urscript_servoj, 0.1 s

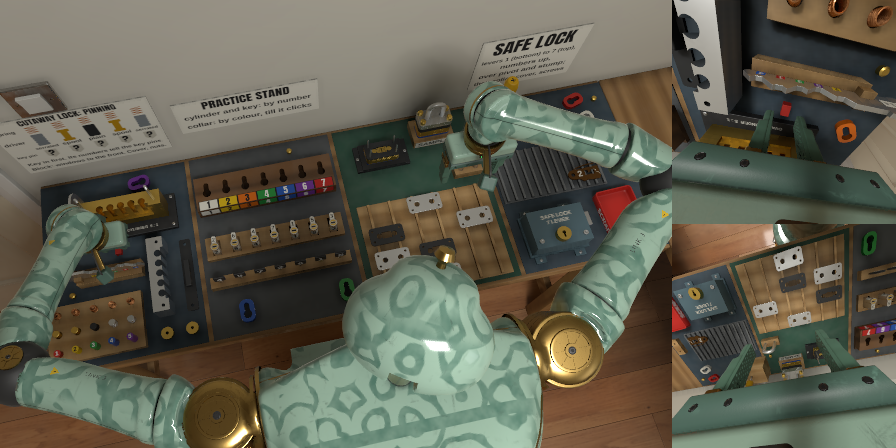R joints 111 55 -91 118 141 -118 103, 420 -240 249, 0 -1 -100, 0 100 -1, 84. L joints 94 71 -110 87 105 -67 35, 496 478 42, 19 -1 -98, 2 100 0, 29. Torso joints 323. Base. Camera -12 98 1258, 35 -7 -93, -21 -98 0
servoj([1.9400, 0.9591, -1.5845, 2.0519, 2.4626, -2.0628, 1.7967]) # right
rq_move(60) # right
servoj([1.6470, 1.2381, -1.9163, 1.5272, 1.8309, -1.1619, 0.6167]) # left
rq_move(187) # left
set_torso([0.323])
set_base([0.000, 0.000, 0.0000])

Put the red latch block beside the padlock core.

servoj([1.9406, 0.9597, -1.5846, 2.0535, 2.4627, -2.0629, 1.7979]) # right
servoj([1.6408, 1.2502, -1.9145, 1.5383, 1.8047, -1.1338, 0.6178]) # left
